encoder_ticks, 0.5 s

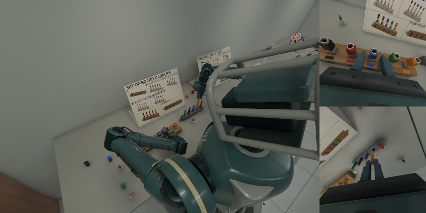R joints 99 60 -100 103 -86 87 -115, 458 -301 163, 1 0 -100, -40 -92 -1, 10. L joints 82 18 -123 130 14 -101 125, 392 63 71, 82 2 -57, 2 -100 -1, 42. Torso joints 386. Base. Camera -17 331 811, 59 -38 -71, -54 -84 0
3171,2730,916,3214,1066,3034,745,10,2975,2250,647,3523,2203,897,3470,42,386,0,0,2048

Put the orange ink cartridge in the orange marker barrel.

3246,2593,992,3262,1161,3129,809,7,2991,2478,873,3655,2467,968,3551,42,389,0,0,2048
